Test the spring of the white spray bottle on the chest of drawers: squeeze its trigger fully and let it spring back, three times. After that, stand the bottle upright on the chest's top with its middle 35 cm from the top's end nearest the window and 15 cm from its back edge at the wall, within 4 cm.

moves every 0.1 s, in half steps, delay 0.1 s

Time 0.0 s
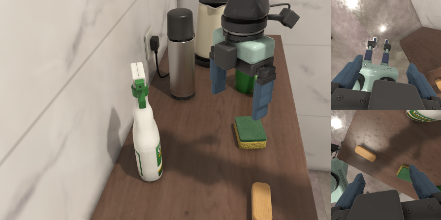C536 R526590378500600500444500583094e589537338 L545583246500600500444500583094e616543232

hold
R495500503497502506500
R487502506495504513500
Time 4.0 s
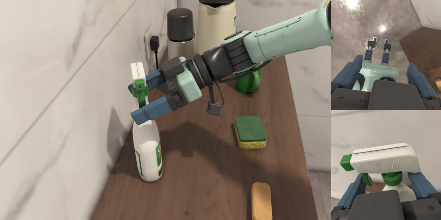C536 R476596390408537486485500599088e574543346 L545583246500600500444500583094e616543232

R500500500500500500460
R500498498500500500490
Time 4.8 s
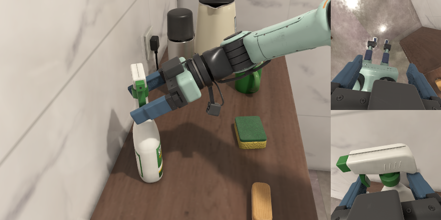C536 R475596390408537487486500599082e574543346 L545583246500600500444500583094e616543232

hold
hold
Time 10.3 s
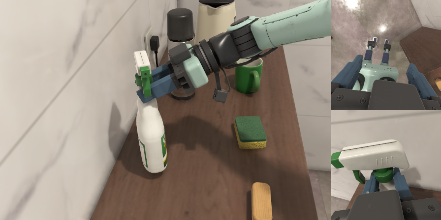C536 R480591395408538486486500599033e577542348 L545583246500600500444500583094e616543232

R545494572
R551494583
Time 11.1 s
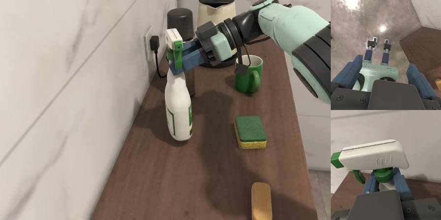C536 R496591421408538486485500599033e552558354 L545583246500600500444500583094e616543232

R526520535
R518524524
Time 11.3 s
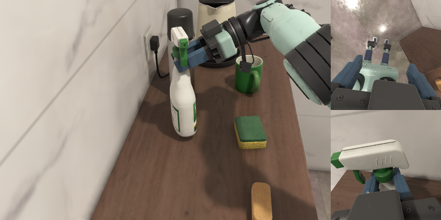C536 R498593425408538486485500599033e551562358 L545583246500600500444500583094e616543232

R510524512
R505520505
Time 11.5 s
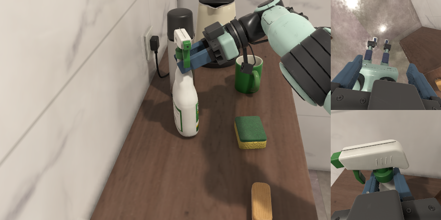C536 R500595427408538487486500599032e551564360 L545583246500600500444500583094e616543232

R502512500
R502504500
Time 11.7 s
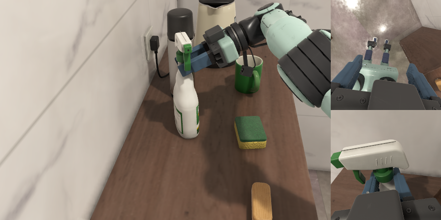C536 R500597428408537486485500599032e550565361 L545583246500600500444500583094e616543232

hold
hold
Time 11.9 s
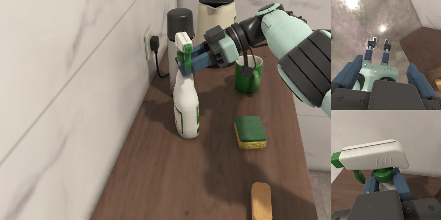C536 R500597428408537487486500599032e550565361 L545583246500600500444500583094e616543232

hold
R500498500500500500500
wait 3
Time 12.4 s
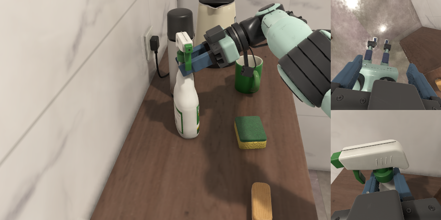C536 R500597428408537486486501599032e550565362 L545583246500600500444500583094e616543232

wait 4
R502496500500500500510
R500500500
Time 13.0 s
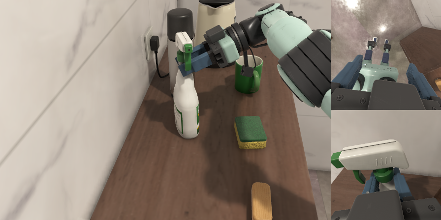C536 R500597428408537487486500599032e550565362 L545583246500600500444500583094e616543232

hold
hold
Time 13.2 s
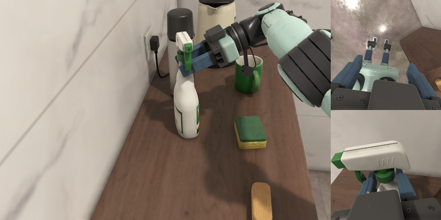C536 R500597428408537487486500599042e551565362 L545583246500600500444500583094e616543232

hold
R508500501
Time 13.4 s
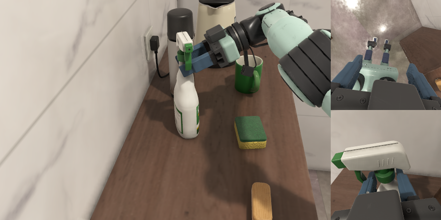C536 R500597428408537486486500599043e551565362 L545583246500600500444500583094e616543232

R524496502
R546488505
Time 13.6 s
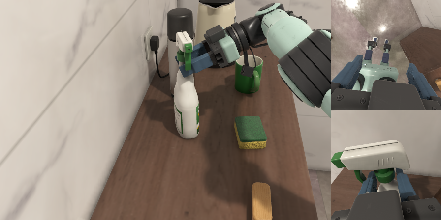C536 R500597428408537486486500599042e551565362 L545583246500600500444500583094e616543232

R568478509e535476509
R585468512e552468514
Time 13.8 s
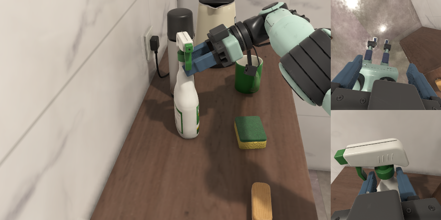C536 R503596428408537486486500599042e551565362 L545583246500600500444500583094e616543232

R595462512500500498540e564464516
R593462512500500498540e560470515
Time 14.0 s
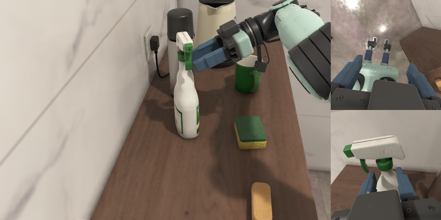C536 R510594429408537487486500599042e555562363 L545583246500600500444500583094e616543232

R580466509500500498537e550478514
R556476506e533486510
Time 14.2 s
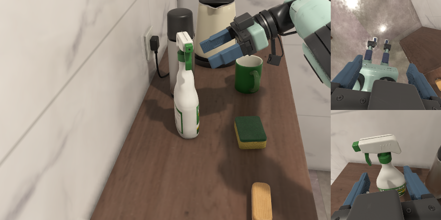C536 R518591430408537487486500599082e561559365 L545583246500600500444500583094e616543232

hold
hold
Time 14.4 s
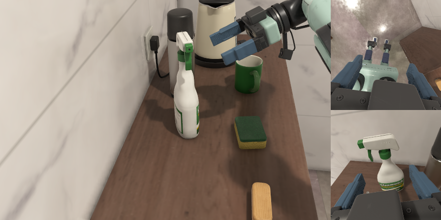C536 R524588431408538487486500599094e564558365 L545583246500600500444500583094e616543232

hold
hold
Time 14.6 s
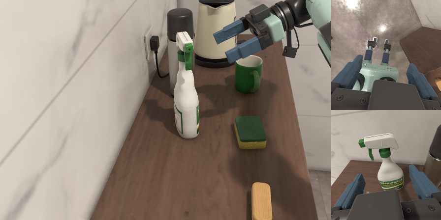C536 R525588431408538487486500599094e565557366 L545583246500600500444500583094e616543232

R502500500
hold
